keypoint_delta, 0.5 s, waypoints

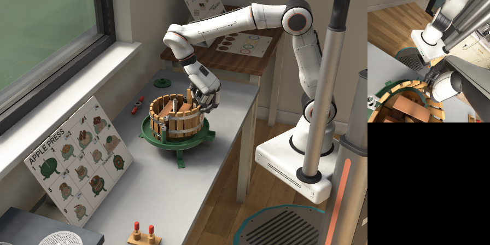R 64 943 1520, -16 98 6, 91 17 -37, 4, tips 23 54 175, 33 80 177, 9 79 176, -14 61 79, -31 59 72. Base. Camera 1148, 0 56 83, 100 0 0

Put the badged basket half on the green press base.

R491516500500499500492498504t502524490i497487495m499490495r500500500l501500500 B500500500
